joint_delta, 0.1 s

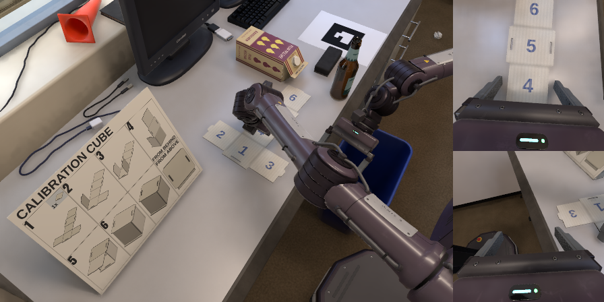R joints 73 68 -85 126 -41 9 64, 404 -60 72, 10 74 -67, 99 -14 0, 110. L joints 92 -10 -128 32 -40 48 -114, 652 -87 19, 0 -45 -89, -100 1 0, 110. Torso joints 570. Camera 295 540 926, 36 -44 -82, -79 -62 -1

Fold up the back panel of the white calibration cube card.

R500499500499500500500500 L491498497492508500499460
